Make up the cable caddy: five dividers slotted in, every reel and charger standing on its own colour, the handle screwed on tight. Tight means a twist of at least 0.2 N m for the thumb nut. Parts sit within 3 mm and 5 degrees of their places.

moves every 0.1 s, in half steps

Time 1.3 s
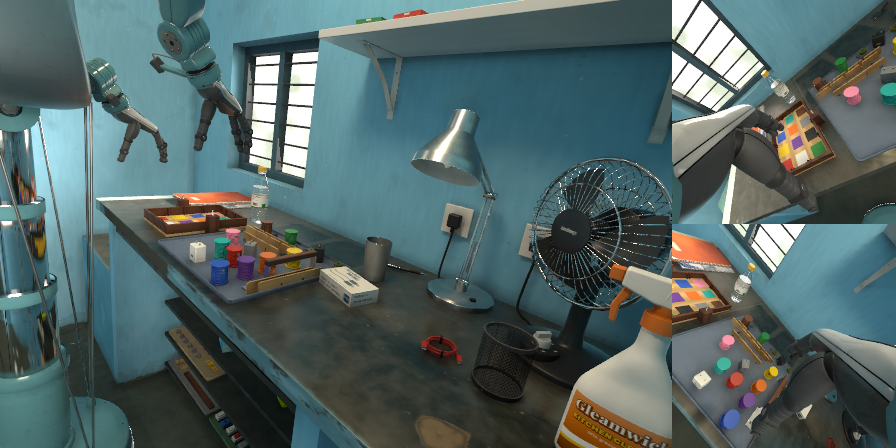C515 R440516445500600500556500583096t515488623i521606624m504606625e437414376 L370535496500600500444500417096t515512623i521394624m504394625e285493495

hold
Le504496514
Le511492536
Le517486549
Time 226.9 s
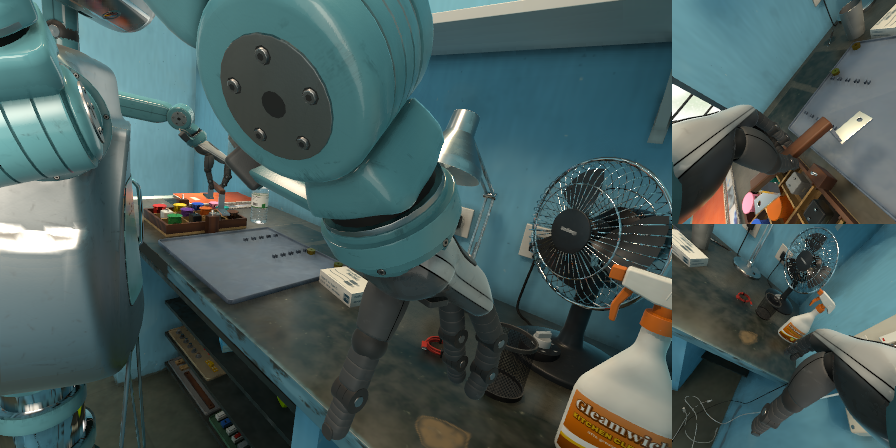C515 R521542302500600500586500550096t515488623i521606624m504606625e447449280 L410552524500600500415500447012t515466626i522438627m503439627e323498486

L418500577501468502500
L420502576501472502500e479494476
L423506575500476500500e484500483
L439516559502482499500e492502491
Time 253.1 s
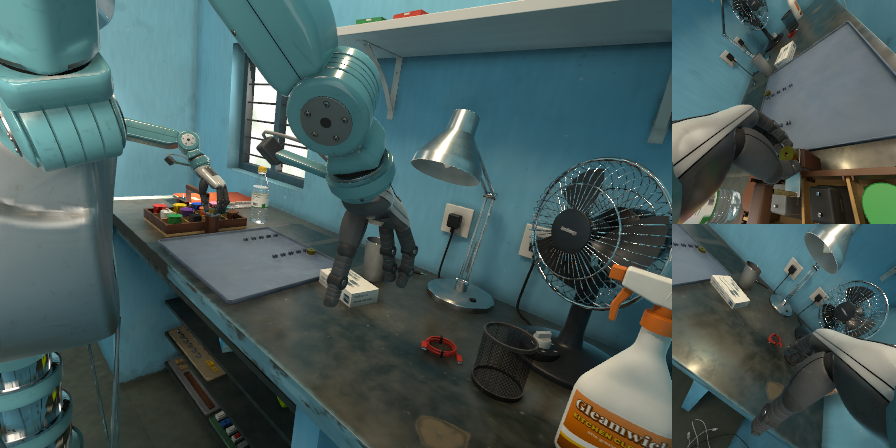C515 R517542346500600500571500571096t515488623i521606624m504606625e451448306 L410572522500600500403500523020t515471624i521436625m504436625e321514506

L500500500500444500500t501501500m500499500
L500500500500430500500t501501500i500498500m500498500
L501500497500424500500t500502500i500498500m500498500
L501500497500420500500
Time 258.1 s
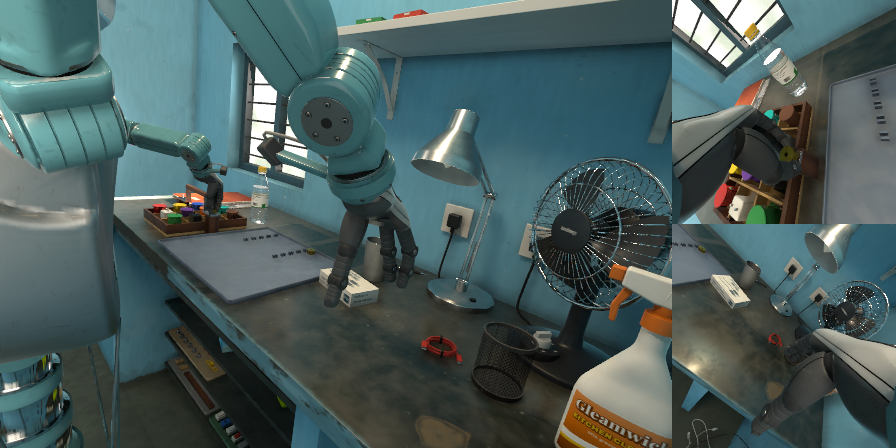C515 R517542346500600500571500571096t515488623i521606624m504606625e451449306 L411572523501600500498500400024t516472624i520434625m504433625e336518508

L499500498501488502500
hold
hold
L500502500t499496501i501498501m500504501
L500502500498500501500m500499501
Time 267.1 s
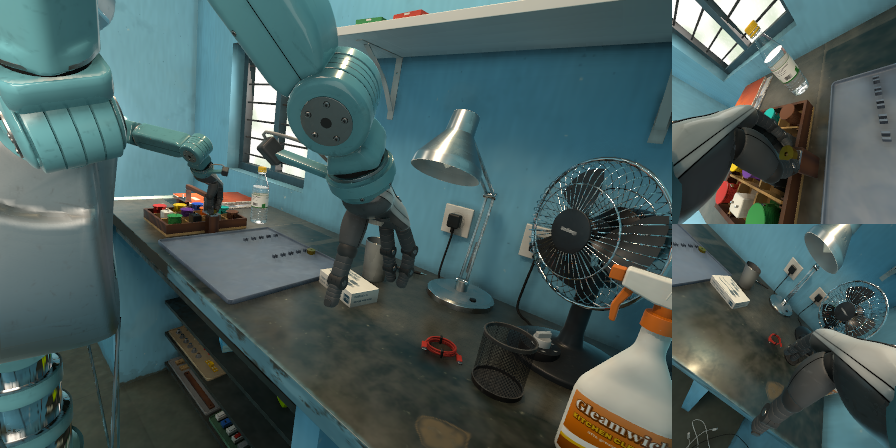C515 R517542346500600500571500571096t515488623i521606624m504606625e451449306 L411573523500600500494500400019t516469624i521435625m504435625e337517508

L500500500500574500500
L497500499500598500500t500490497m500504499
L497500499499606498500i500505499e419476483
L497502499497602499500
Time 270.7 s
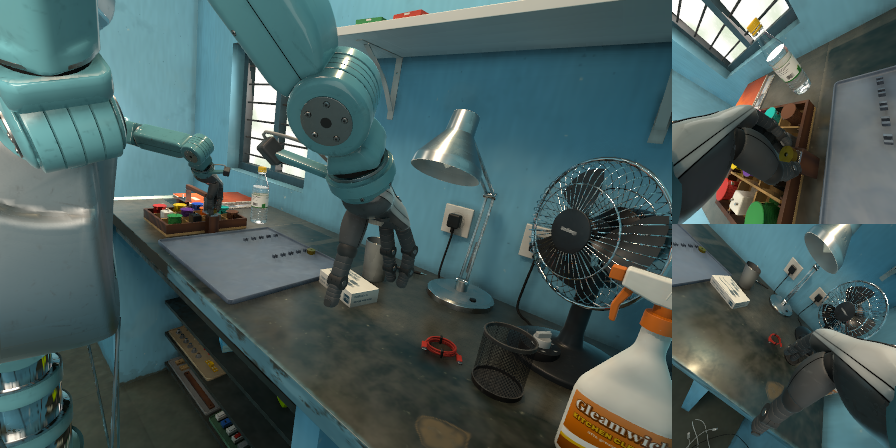C515 R517542346500600500571500571096t515488623i521606624m504606625e451449306 L411573523500600500500500400024t515473624i522434625m504434626e338518508

Li500505500m500501500
Lt500497499i499501499m501501499
Lt500492497i499503498m501503498
Lt500491497i499505498
L500500500500510500500t500494498i500504499
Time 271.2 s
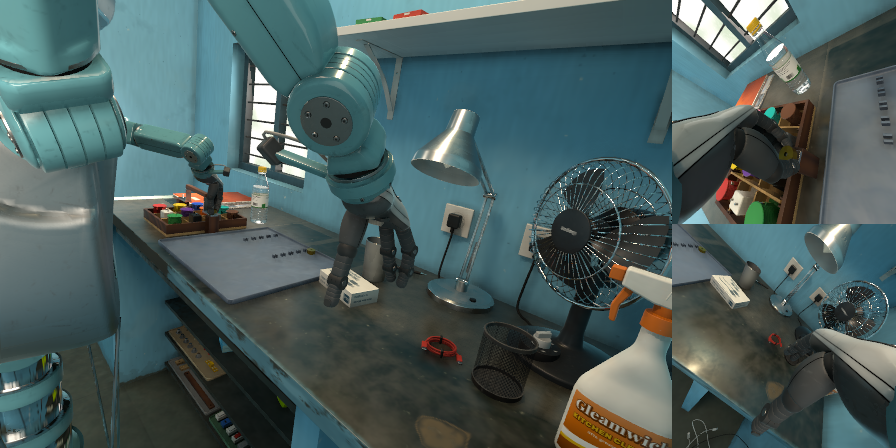C515 R517542346500600500571500571096t515488623i521606624m504606625e451449306 L411573523500600500499500400019t515469624i521436625m504435625e338518508

L500498500500530500500
L499500498500556500500
L497500499499586498500e424478490
L497500499499602498500
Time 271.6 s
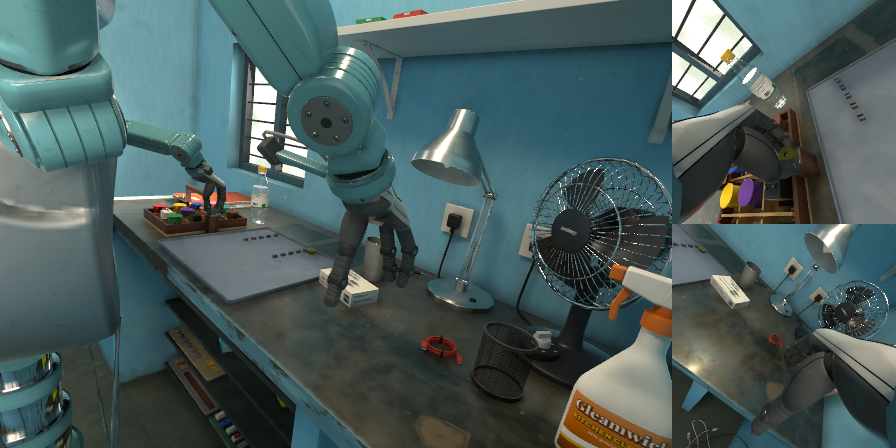C515 R517542346500600500571500571096t515488623i521606624m504606625e451449306 L411573522500600500453500412019t516470624i521436625m504435625e328516507

L497500499500604500500t500492498i500505499m500504499
L497500499500600500500t500491498e451480487
L498500501497590499500t500490498i499506499
L498500501497582499500
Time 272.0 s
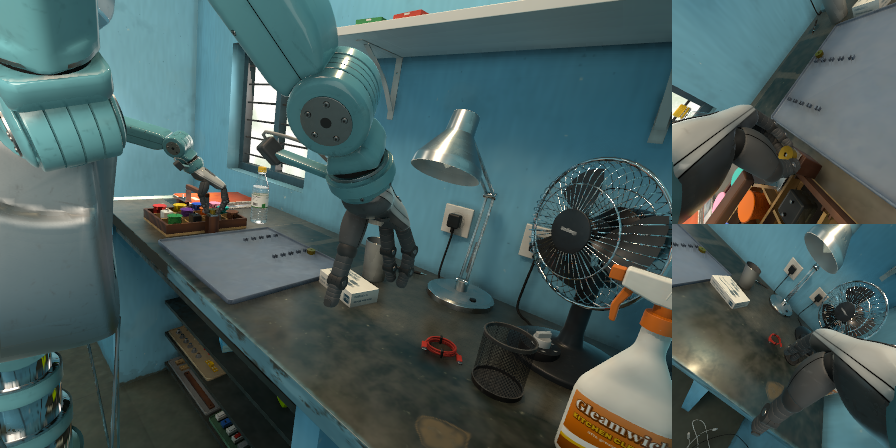C515 R517542346500600500571500571096t515488623i521606624m504606625e451448306 L410573522499600500407499462018t516469624i521436625m504435625e317512505

L498500501499578498500
L499500503502578499500t499491497i500506498
L499500503500578500500
L501500502500566500500
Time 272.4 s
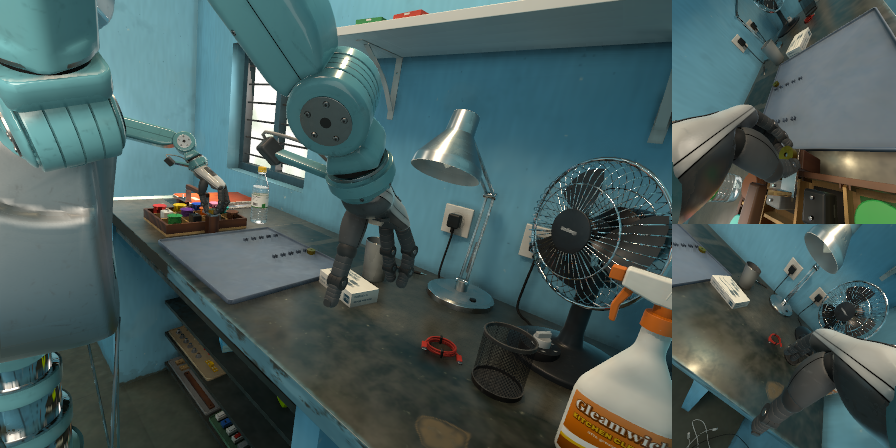C515 R517542346500600500571500571096t515488623i521606624m504606625e451448306 L410573522500600500401500517018t516469624i521436625m504436625e320513505

L503500501499538498500
hold
hold
hold
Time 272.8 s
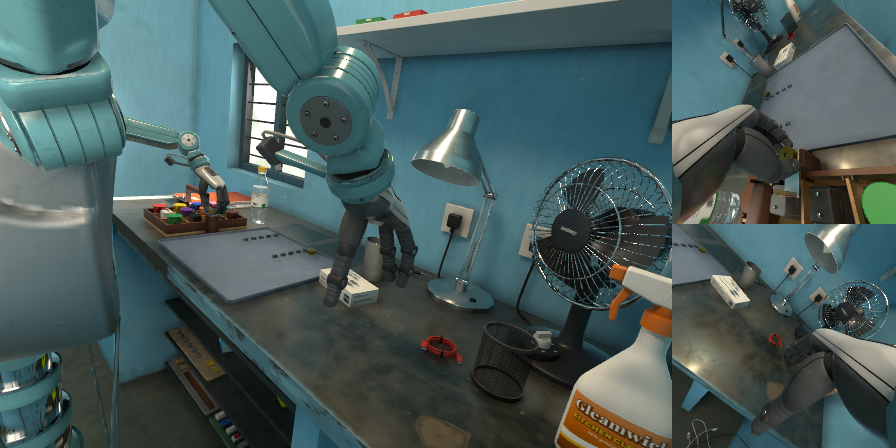C515 R517542346500600500571500571096t515488623i521606624m504606625e451448306 L410573522500600500404501527018t516470624i521437625m504436625e322514506

L502500499501480502500t499494498i500503499m500502499
L502500499501456502500t500499500i500501500m500501500
L500500500501438502500t500501500i500499500m500499500
L500500500500428500500t501501500i500498500m500498500
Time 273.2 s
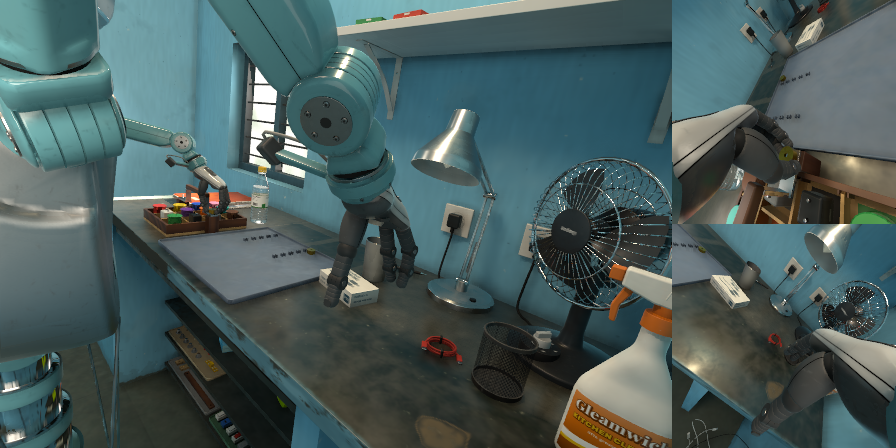C515 R517542346500600500571500571096t515488623i521606624m504606625e451448306 L410573522499600500400499494021t516471624i522436625m504434625e319512505

L500500500500424500500t501501500i500498500m500498500
L500500500500420500500
L502500499500416500500i500499500
L503500501502410499500
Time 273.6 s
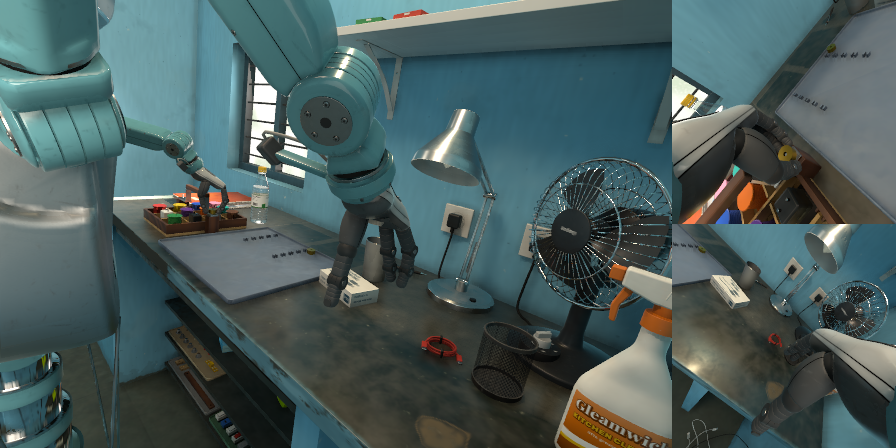C515 R517542346500600500571500571096t515488623i521606624m504606625e451448306 L410573522499600499421499439024t517472624i522434625m504433625e318513505

L503500503502398499500
L503500501502390499500
L503498501502386499500
L503498501500406500500e585514511
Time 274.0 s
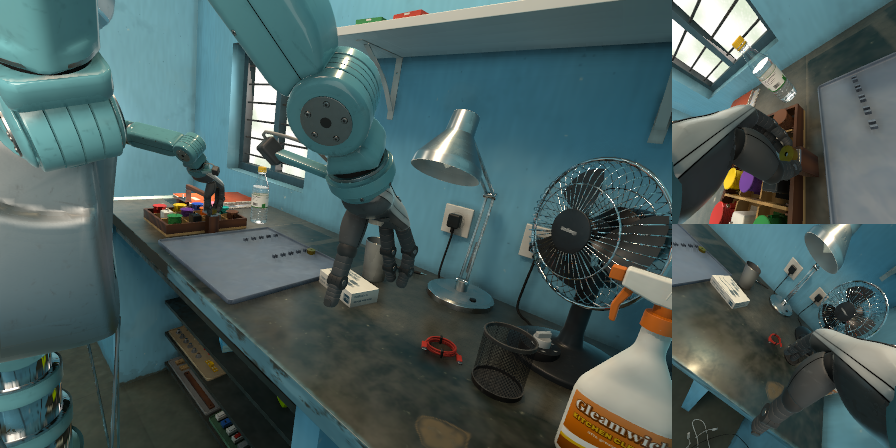C515 R517542346500600500571500571096t515488623i521606624m504606625e451448306 L411573522501600500487500401024t517472624i522433625m504433625e332517508

L502500499501450502500i500501500
Lt499501500i499500500
hold
L500500500500500500500i500499500
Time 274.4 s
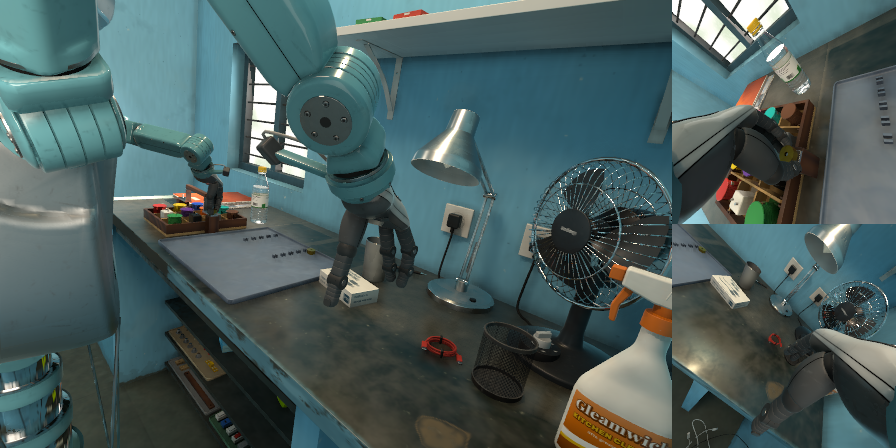C515 R517542346500600500571500571096t515488623i521606624m504606625e451449306 L411573523500600500500500400025t516473624i521433625m504433625e338518508

L500500500
hold
Lt499496500i500504500m500505500
hold
Li500504500m500501500
L500500500t500498499i500501499m500501499
Lt501493498i499503499m500503498
Lt501491497i499505498m500504498
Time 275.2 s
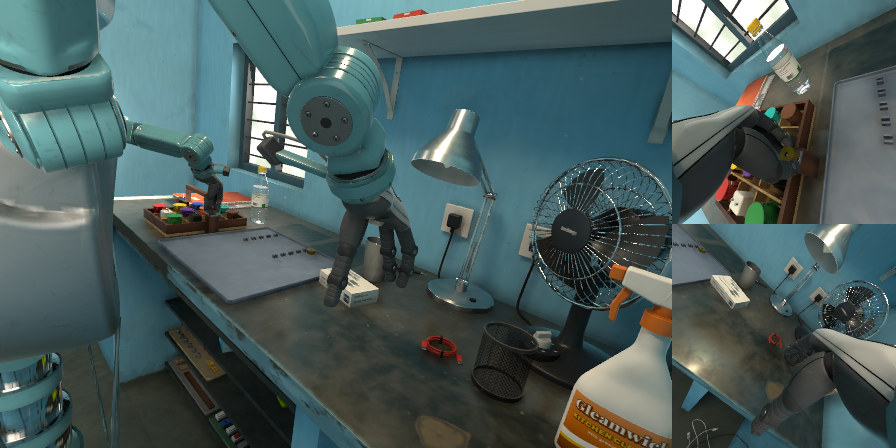C515 R517542346500600500571500571096t515488623i521606624m504606625e451449306 L411573523500600500500500400020t515470624i521435625m504435625e338518508

L500500500500510500500t500494498i500504499m500503499
L500500500500530500500t500494499i500504499m500503499
L500500500500556500500
L497500499500584500500
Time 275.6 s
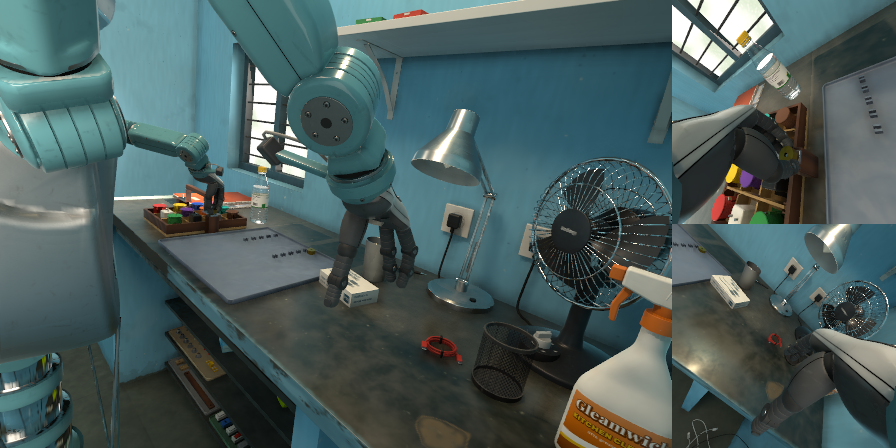C515 R517542346500600500571500571096t515488623i521606624m504606625e451449306 L411573523500600500479500402019t516470624i521436625m504435625e333517508

L497500499500602500500t500492498m501503499
L497500499500604500500t500491497i500505499m501504499e427476484
L497502499498600501500t500490497
L498500501497590499500
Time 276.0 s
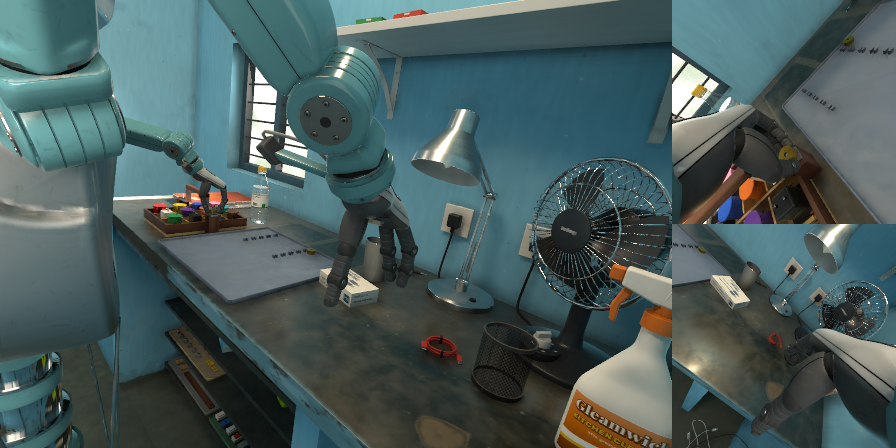C515 R517542346500600500571500571096t515488623i521606624m504606625e451448306 L410573522499600500419499442018t516469624i521436625m504435625e319513505

L498500501499582498500t499491498
L498500501499578498500
L499500503500578500500e516496506
L499500503500580500500
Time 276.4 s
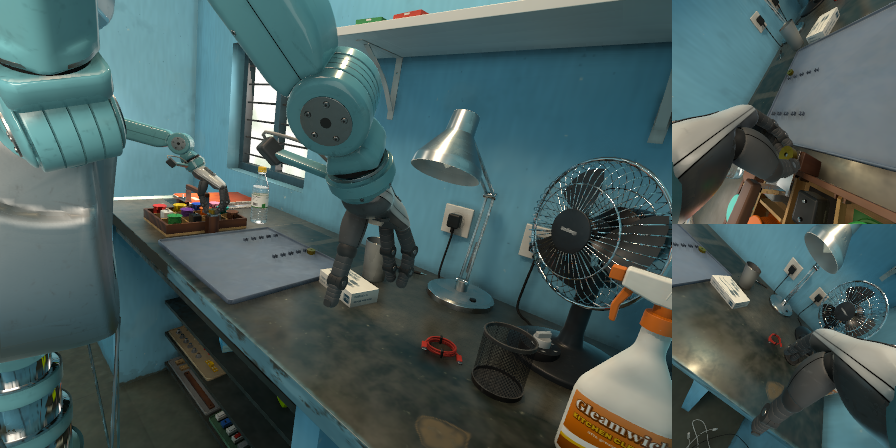C515 R517542346500600500571500571096t515488623i521606624m504606625e451449306 L410573522499600500400499496018t516469624i522436625m504435625e318512505

L501500502499568498500
L503500501499538498500
hold
hold
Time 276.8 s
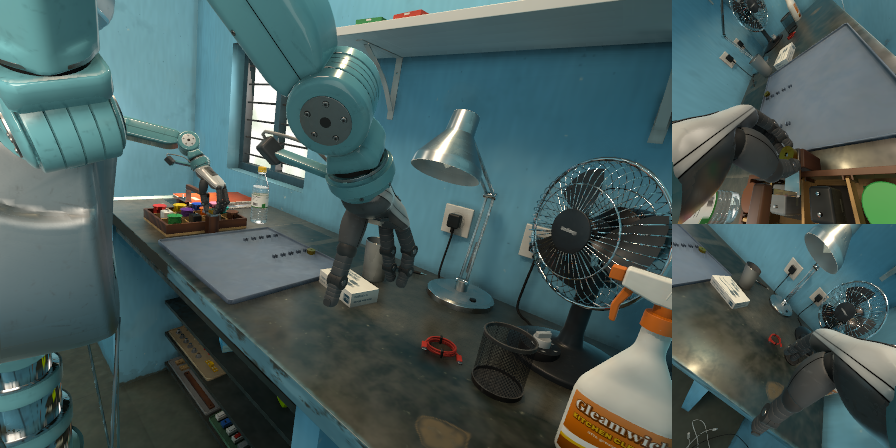C515 R517542346500600500571500571096t515488623i521606624m504606625e451449306 L410573522500600500404500527018t516469624i522436625m504436625e322513506

L502500499500480500500t499491498m500503499
L502500499501456502500t499496499i500502500m500501500
L500502500501438502500t501500500i500499500m500499500
L500502500500428500500t501501500i500498500m500499500
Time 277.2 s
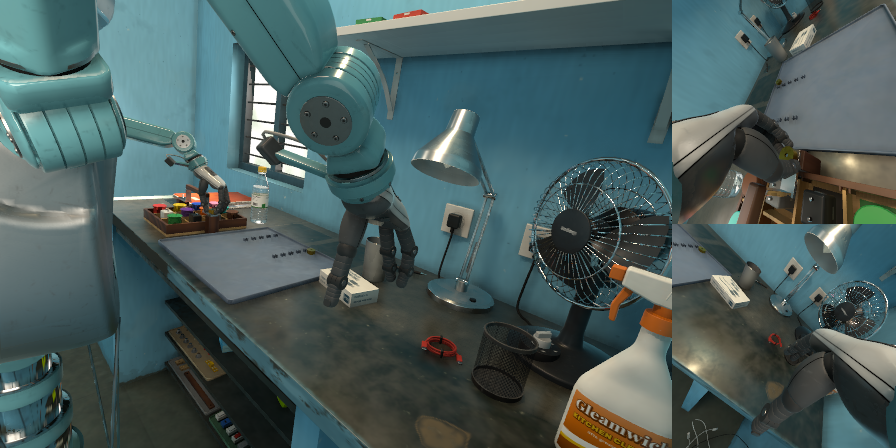C515 R517542346500600500571500571096t515488623i521606624m504606625e451449306 L410573522499600500400499500020t516470624i522436625m504435626e319512505

L502502499500422500500t501502500i500498500m500498500
L502500499500420500500i500498500
L502500499500418500500t500501500
L503500501502410499500
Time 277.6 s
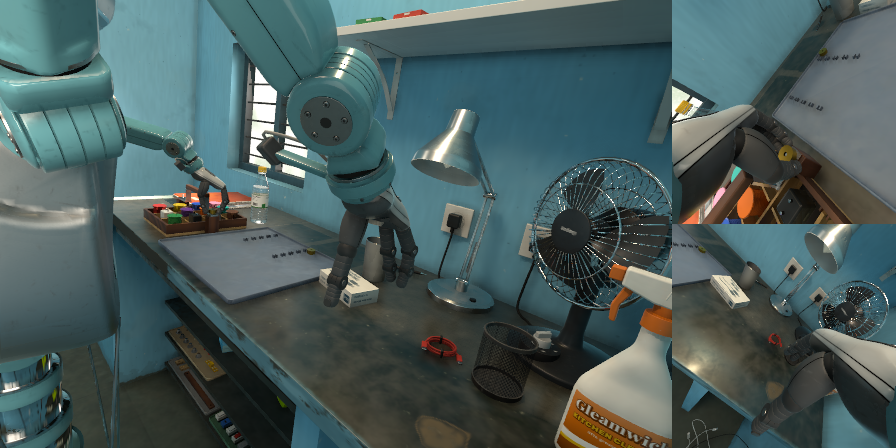C515 R517542346500600500571500571096t515488623i521606624m504606625e451449306 L410573522499600499416499446024t516472624i522433625m504433626e318512505

L503498503502398499500
L503498503502390499500t500501500
L503498501500386500500
L502500499500406500500
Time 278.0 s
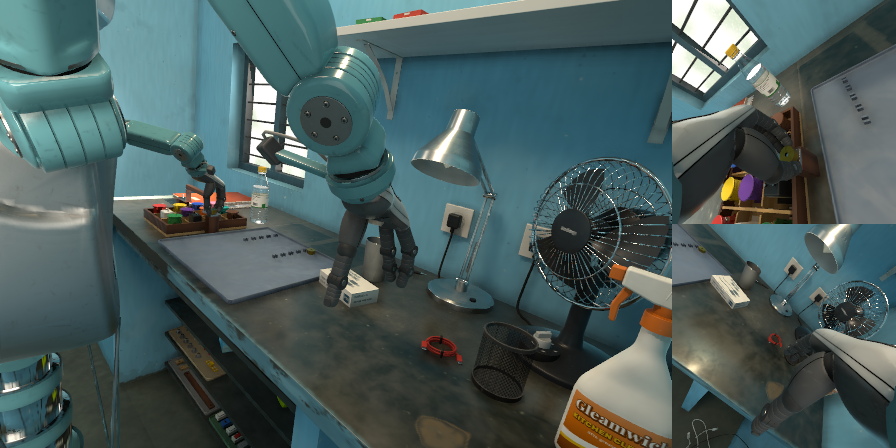C515 R517542346500600500571500571096t515488623i521606624m504606625e451449306 L411573523501600499478500402025t516473624i522433625m504433626e332516508

L500500500501450502500
L500502500501484502500t499501500
hold
Li499499500
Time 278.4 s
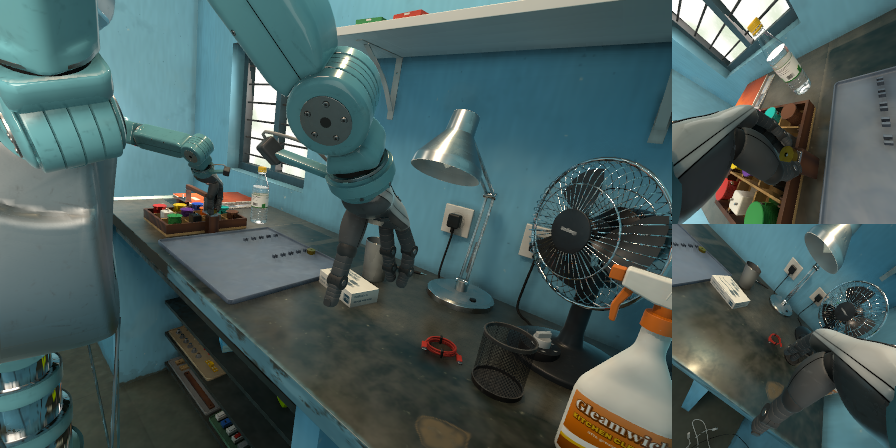C515 R517542346500600500571500571096t515488623i521606624m504606625e451449306 L411573523500600500501500400026t516474624i522433625m504433626e338518508

Lt499495500i499504500m500505500
hold
Li500504500m500502500
L499500498t500497499i500501500m500502499
Lt501493498i500503499m500503498
Lt501489497i500506498m500505498
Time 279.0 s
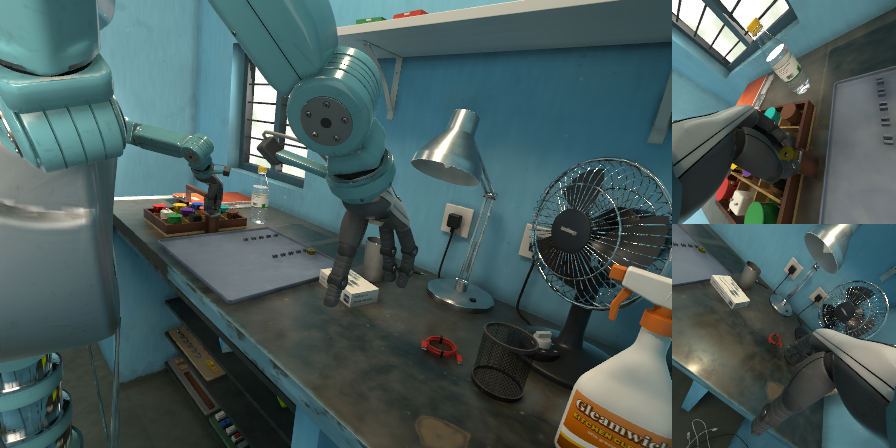C515 R517542346500600500571500571096t515488623i521606624m504606625e451449306 L411573523500600500500500400020t515470624i521435626m504435626e338518508

L499500498500510500500m500505498
L497500499500530500500t501489497i500507498m500506498
L497500499500556500500t500493498i499505498m500505498
L497500499500586500500e424482490
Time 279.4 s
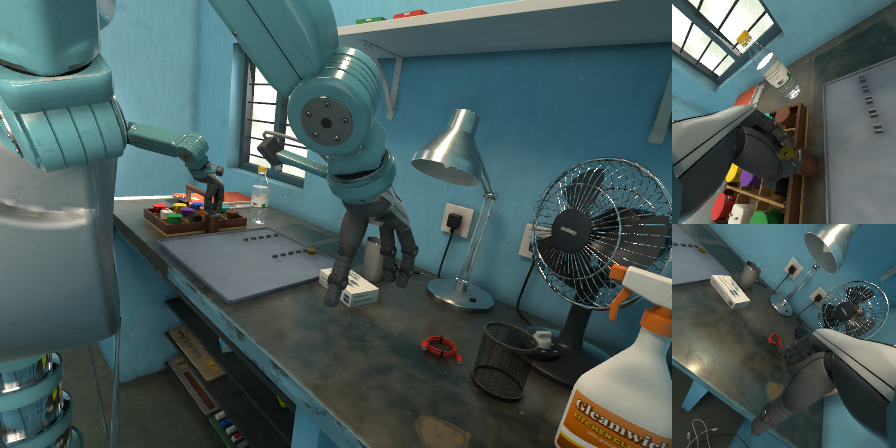C515 R517542346500600500571500571096t515488623i521606624m504606625e451449306 L411573522500600500479500402018t517469624i521436625m504436626e333517508

L497500499500602500500t499492497i499506498m500505498
L497500499500604500500t499490497i500507498
L497500499498600501500e449476487
L497500499497592499500
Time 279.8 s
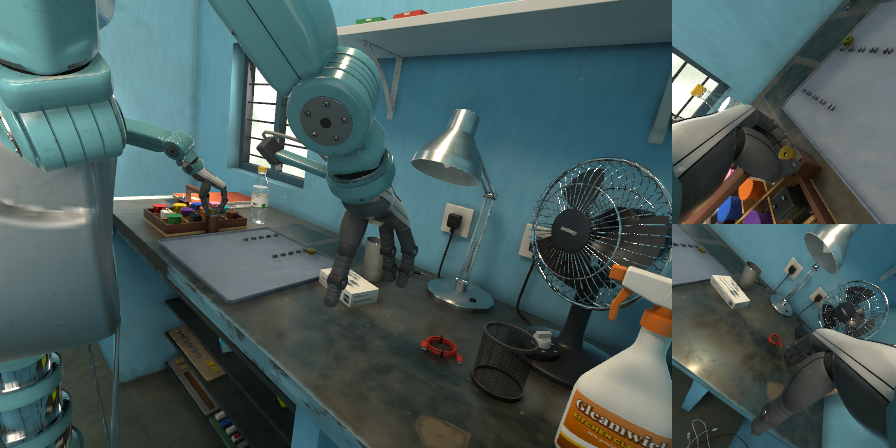C515 R517542346500600500571500571096t515488623i521606624m504606625e451449306 L410573522499600500419499442018t516469624i521436625m504436625e319513505

L498500501499582498500t498490497m501506498
L496500502499578498500
L499500503499578498500
L499500503500578500500
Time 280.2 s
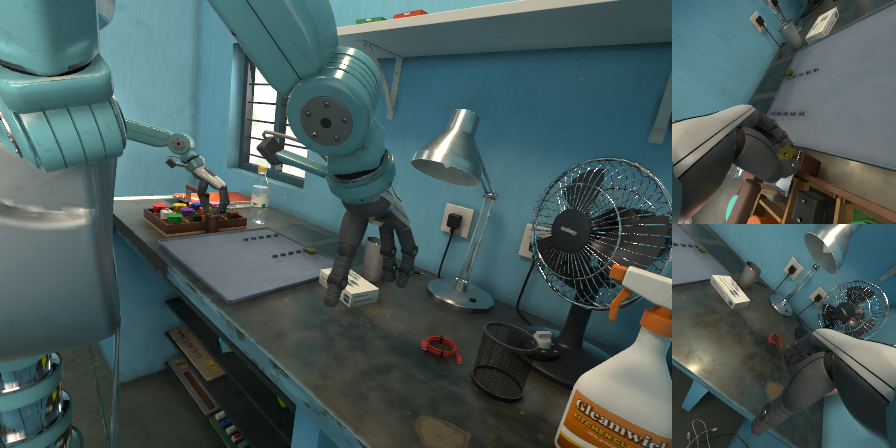C515 R517542346500600500571500571096t515488623i521606624m504606625e451449306 L410573522500600500400500497018t516469624i521437625m504436625e318512505

L499498503502566499500
L501500502499538498500
L501500502500514500500
hold
